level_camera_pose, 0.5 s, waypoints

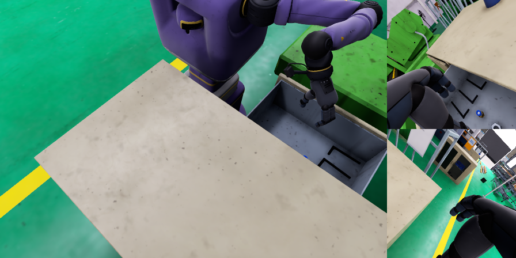R -209 438 766, 0 100 0, -67 0 -74, 83, tips 17 -11 104, 26 92 107, 7 92 107. L 352 666 450, 0 100 1, -50 0 87, 59, tips 17 -2 106, 26 -77 107, 7 -77 107. Camera 1742, 0 86 51, 100 0 0
R448610441500600500433500426083t500500500i500500500m500500500 L588666362500600501450500587059t500500500i500500500m500500500

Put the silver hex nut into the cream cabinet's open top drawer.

L588664362500600501450500587059
